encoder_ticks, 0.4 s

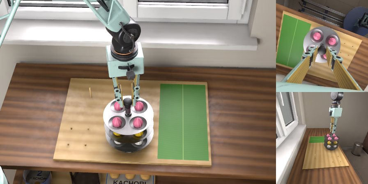R joints 52 31 122 0 27 115, 413 -492 252, 0 0 -100, -22 98 0, 32. Torso joints 228. Base. Camera -663 -647 1509, 66 7 -75, 8 -100 -2
2641,2400,3440,2048,2354,3360,32,228,0,0,2048

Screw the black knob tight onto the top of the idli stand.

2641,2399,3440,2050,2354,3783,22,228,0,0,2048
